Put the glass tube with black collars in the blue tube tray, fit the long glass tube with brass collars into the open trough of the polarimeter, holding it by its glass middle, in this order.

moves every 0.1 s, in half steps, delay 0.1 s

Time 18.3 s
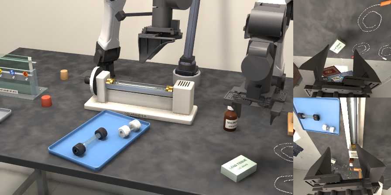C526 R498603526496598480531521593075 L567620468499600500593501463075

R496500501499502502500
hold
hold
hold
hold
hold
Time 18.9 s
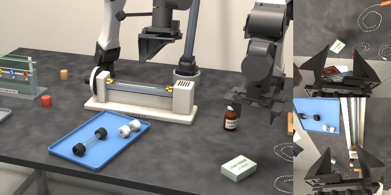C526 R498603526495598480531521593075 L567620468499600500593501463075

hold
hold
hold
hold
hold
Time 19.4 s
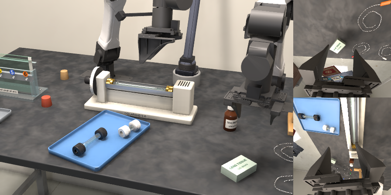C526 R498603526495598480531521593075 L567620468499600500593501463075

done
